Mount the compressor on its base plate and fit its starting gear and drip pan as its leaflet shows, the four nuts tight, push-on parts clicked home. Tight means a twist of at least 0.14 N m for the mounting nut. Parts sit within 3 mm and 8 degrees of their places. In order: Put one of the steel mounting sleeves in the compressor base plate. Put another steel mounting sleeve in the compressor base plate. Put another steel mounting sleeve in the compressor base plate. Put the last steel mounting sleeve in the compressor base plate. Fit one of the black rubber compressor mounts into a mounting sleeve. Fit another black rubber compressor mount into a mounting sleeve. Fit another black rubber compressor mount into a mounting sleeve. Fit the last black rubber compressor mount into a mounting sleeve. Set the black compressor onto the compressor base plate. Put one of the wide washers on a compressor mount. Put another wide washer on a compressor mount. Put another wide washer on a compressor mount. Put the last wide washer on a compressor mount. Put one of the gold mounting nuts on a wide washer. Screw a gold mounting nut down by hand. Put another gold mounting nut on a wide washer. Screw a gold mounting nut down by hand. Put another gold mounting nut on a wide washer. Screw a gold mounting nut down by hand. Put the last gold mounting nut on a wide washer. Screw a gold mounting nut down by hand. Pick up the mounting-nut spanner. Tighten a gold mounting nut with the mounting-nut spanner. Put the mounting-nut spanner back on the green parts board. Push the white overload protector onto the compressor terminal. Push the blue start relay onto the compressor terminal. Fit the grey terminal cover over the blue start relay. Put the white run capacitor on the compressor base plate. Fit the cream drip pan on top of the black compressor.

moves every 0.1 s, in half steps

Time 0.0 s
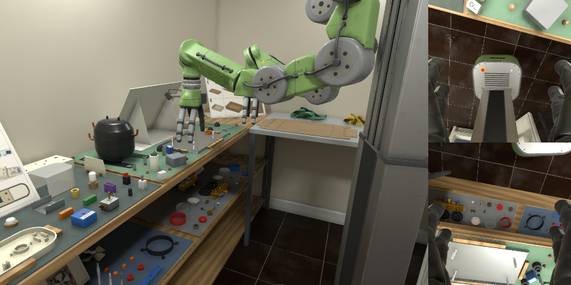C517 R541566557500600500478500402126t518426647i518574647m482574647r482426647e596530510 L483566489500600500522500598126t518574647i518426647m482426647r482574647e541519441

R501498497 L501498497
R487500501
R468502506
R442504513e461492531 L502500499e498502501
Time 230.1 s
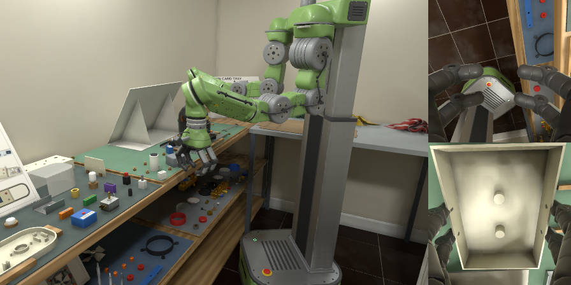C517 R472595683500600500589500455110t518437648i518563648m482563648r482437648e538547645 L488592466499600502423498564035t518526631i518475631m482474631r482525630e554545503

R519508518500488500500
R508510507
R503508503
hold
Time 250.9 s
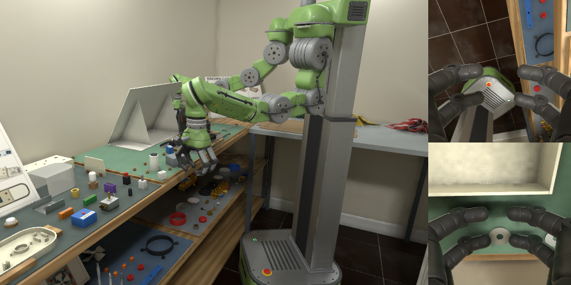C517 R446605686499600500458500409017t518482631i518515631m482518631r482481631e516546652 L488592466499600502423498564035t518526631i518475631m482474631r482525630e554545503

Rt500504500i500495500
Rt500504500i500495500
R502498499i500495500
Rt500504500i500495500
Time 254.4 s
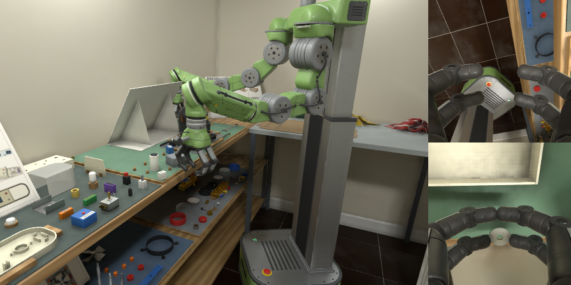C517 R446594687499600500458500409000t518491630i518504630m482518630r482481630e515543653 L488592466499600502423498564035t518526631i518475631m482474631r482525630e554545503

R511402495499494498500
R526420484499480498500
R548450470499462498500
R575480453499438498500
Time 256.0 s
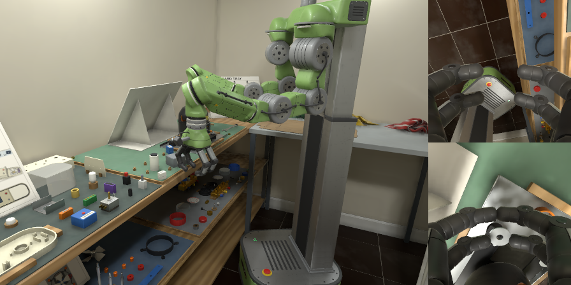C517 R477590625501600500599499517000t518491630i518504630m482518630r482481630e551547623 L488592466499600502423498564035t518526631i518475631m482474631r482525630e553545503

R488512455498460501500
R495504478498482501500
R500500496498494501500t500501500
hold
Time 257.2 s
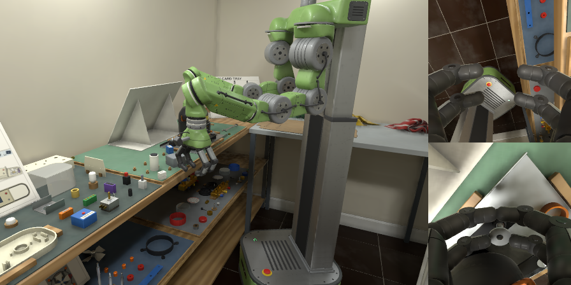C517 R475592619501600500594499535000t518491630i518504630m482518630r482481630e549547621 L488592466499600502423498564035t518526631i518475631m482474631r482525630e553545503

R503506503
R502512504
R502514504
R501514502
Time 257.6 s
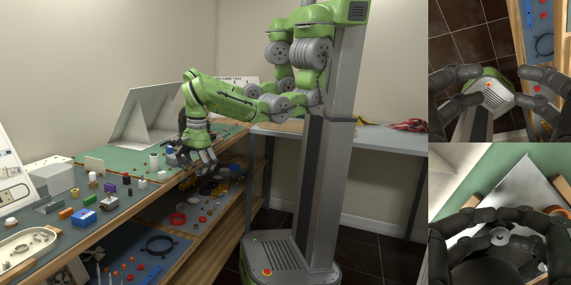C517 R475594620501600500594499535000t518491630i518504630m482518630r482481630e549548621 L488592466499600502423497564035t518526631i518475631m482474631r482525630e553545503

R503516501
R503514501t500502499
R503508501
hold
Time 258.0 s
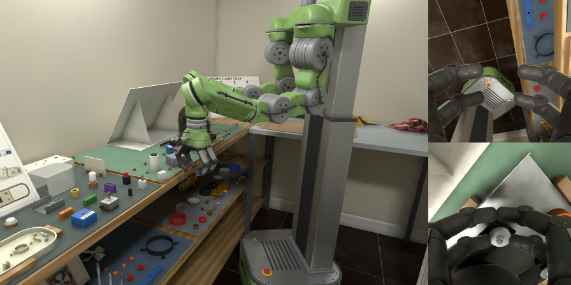C517 R475597620501600500594499535000t518491630i518504630m482518630r482481630e550550621 L488592466499600502423498564035t518526631i518475631m482474631r482525630e553545503

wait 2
Rt500501500i500499499m500497499r500503499
Rt500496500i500506500m500500499r500500499
Rt500488500i500516500m500504500r500496500
Rt500484501i500520500m500507500r500493500
Rt500487502
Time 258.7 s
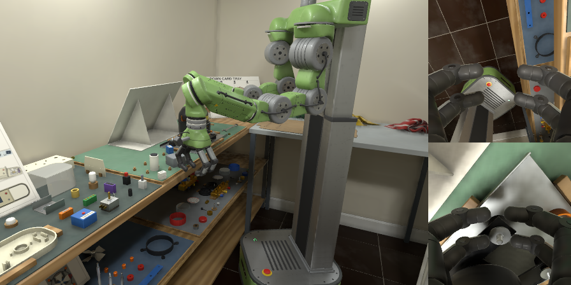C517 R475597620501600500594499535020t518481631i518516630m482521630r482478630e550550621 L488592466499600502423498564035t518526631i518475631m482474631r482525630e553545503

Rt500494501
Ri500504500
Rt500500499
hold
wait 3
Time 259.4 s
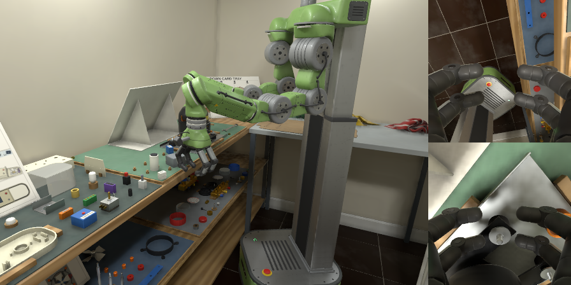C517 R475597620501600500594499535035t518474631i518525630m482525630r482474630e550550621 L488592466499600502423498564035t518526631i518475631m482474631r482525630e553545503

R508476507500508500500t500501500i500499500m500499500r500501500
R517454514500518500500t500504499i500496499m500496499r500504499
R532446532500536500500t500501500i500499500m500499500r500502500
R540450550500552500500t500502499i500497499m500497499r500503499e525490511
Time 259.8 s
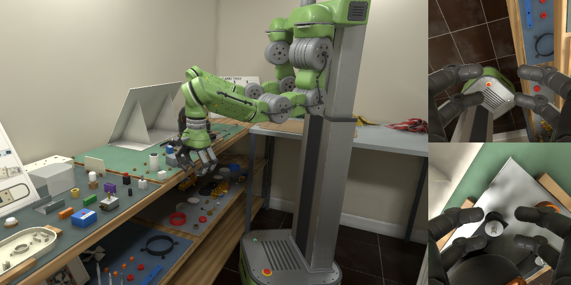C517 R478590623500600499598500522031t518477630i518523630m482523630r482477630e552547622 L488592466499600502423498564035t518526631i518475631m482474631r482525630e553545503

R524464577500560500500t500499501i500501501m500501501r500499501e506496517
R498478597499558498500e481494526
R476492607501550497500e456494533 Le497498499
R463500607502544499500e448492536
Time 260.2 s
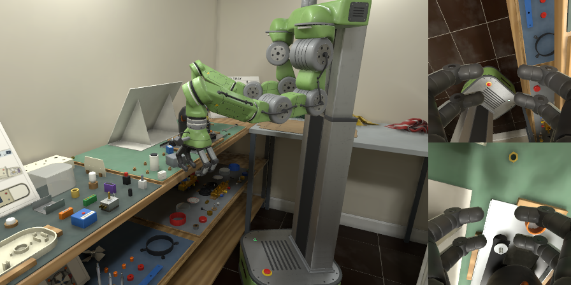C517 R479584641500600499598500481032t518476631i518524631m482524631r482476631e550546627 L488592466499600502423497564035t518526631i518475631m482474631r482525630e553545503

R457504605502538499500e447484539
R454504602503534501500
R449510597501532502500
R444514595501534502500
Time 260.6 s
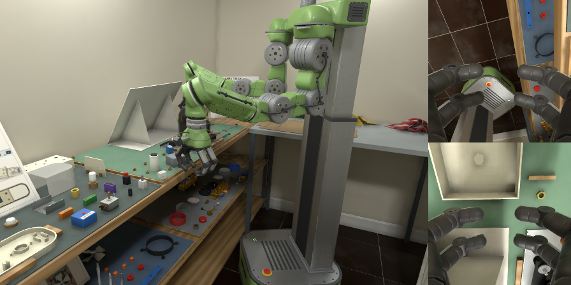C517 R468586663501600499590498456032t518476631i518524631m482524631r482476631e537543637 L488592466499600502423497564035t518526631i518475631m482474631r482525630e554545503

R436520588503540503500
R427526577503544503500
R417536555503550503500
R415540531502552504500
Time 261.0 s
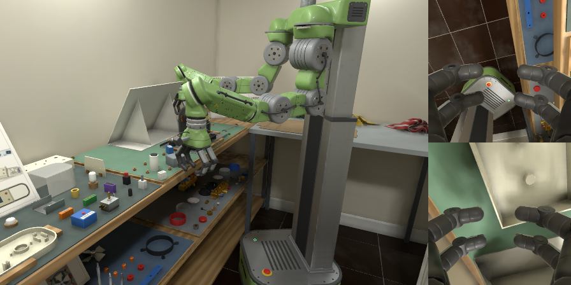C517 R453592679502600499571498430032t518476631i518524631m482524631r482476631e521541648 L488592466499600502423498564035t518526631i518475631m482474631r482525630e554545503

R430536505502542505500
R451528489502530505500
R475514487502516504500
R492504493
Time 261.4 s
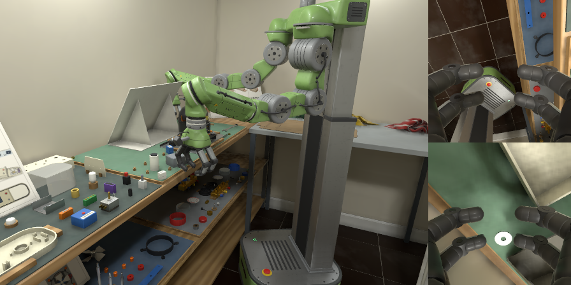C517 R442598679501600499553499415032t518476631i518524631m482524631r482476631e513538650 L488592466499600502423498564035t518526631i518475631m482474631r482525630e554545503

R501500497502500504500
hold
hold
R501498497
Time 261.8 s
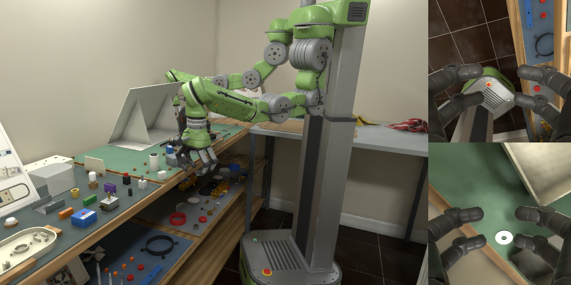C517 R442598679500600500553500415032t518476631i518524631m482524631r482476631e513539649 L488592466499600502423498564035t518526631i518475631m482474631r482525630e554545503

hold
R503498497
R503498497
hold
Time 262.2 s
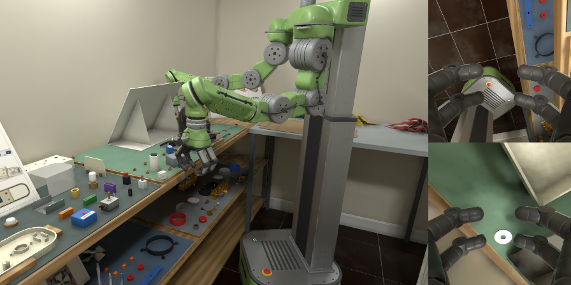C517 R441598679499600500553500415032t518476631i518524631m482524631r482476631e513539649 L488592466499600502423498564035t518526631i518475631m482474631r482525630e554545503

hold
hold
R487506486
R475518474502500499500
R479528479
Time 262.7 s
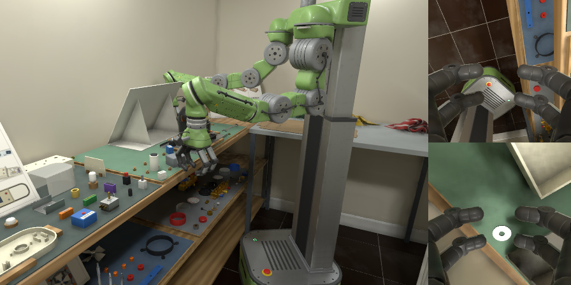C517 R439600676500600500553500415032t518476631i518524631m482524631r482476631e511538648 L488591466499600502423498564035t518526631i518475631m482474631r482525630e554545503

R492532488500498500500
R501522497
hold
Rt500500499
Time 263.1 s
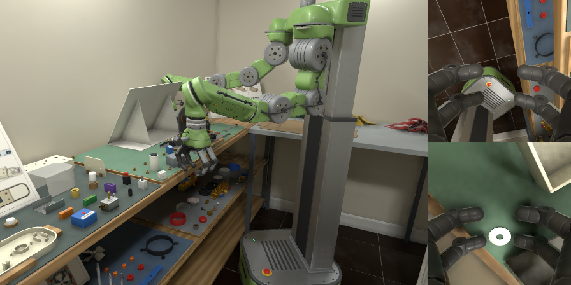C517 R437605675500600500554500416032t518476631i518524631m482524631r482476631e510538648 L488592466499600502423498564035t518526631i518475631m482474631r482525630e554545503

hold
hold
hold
R503498501
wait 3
Rt500505501i500495500m500495500r500505500
hold
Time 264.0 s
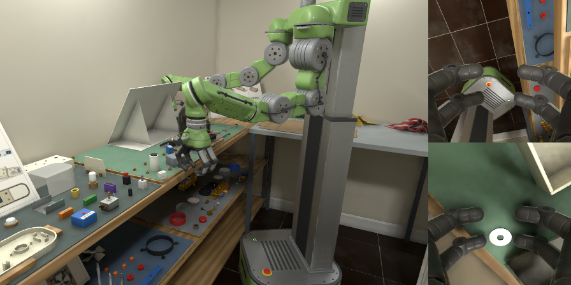C517 R437605675500600500554500416030t518477630i518523631m482524631r482477631e510539648 L488592466499600502423498564035t518526631i518475631m482474631r482525630e554545503

Rt500504500i500495500m500495500r500505500
Rt500503500i500495500m500495500r500505500
Ri500495500m500495500r500505500
Rt500502500i500495500m500499500r500502500
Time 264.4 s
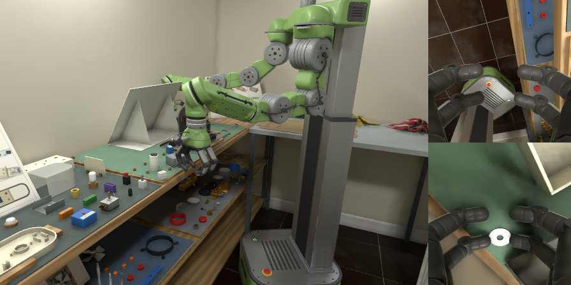C517 R437605675500600500554500416019t518482631i518517631m482519631r482482631e510538648 L488592466499600502423498564035t518526631i518475631m482474631r482525630e554545503

Rt500503500i500495500m500500499r500500499
Rt500504500i500495500
Rt500504500i500495500
Rt500504500i500495500
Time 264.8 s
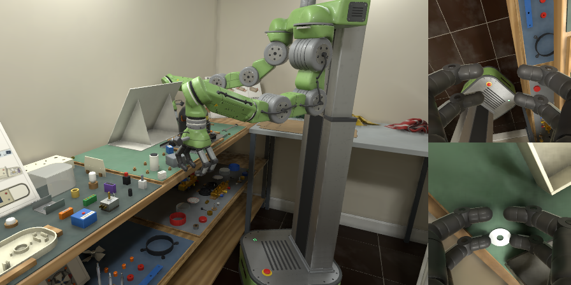C517 R437605675500600500554500416010t518486631i518511631m482519631r482481631e510539648 L488592466499600502423498564035t518526631i518475631m482474631r482525630e554545503

Rt500503500i500495500
Rt500503500i500495500
Rt500503500i500496500
Rt500503500
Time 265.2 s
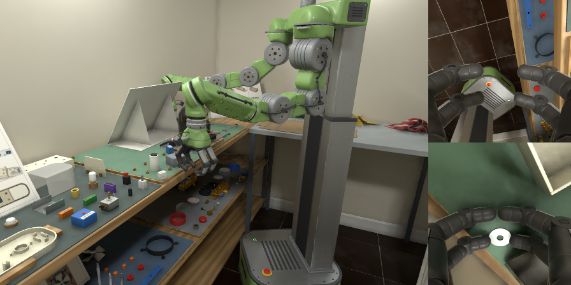C517 R437605675500600500554500416000t518490631i518505631m482519631r482481631e510539648 L488592466499600502423498564035t518526631i518475631m482474631r482525630e554545503

Rt500504500
hold
Rt500504499
R504500500t500500499i500498499m500499500r500501500
Rt500501498i500495497m500496498r500504498
Rt500502497i500493496m500494497r500506497
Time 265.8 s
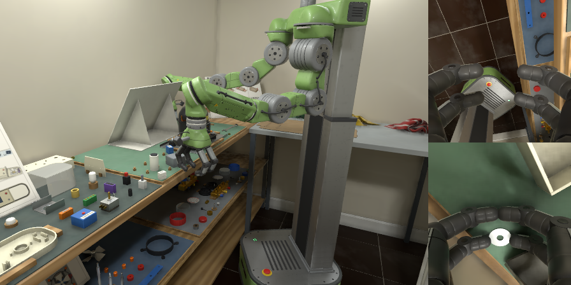C517 R437605675500600500554500416000t518492631i518505631m482519631r482481631e510539648 L488592466499600502423498564035t518526631i518475631m482474631r482525630e554545503

R502498499
Ri500495497
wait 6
Rt500501500i500497499m500497499r500503499
Ri500498499
R504488500
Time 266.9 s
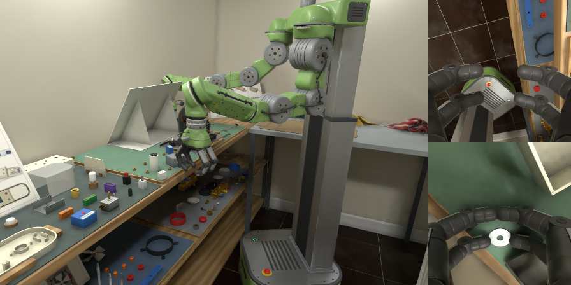C517 R437605675500600500554500416000t518491631i518504631m482519631r482482631e510539648 L488592466499600502423498564035t518526631i518475631m482474631r482525630e554545503

R505476502t500501499i500498498
R513466509
R522464519
R523464522
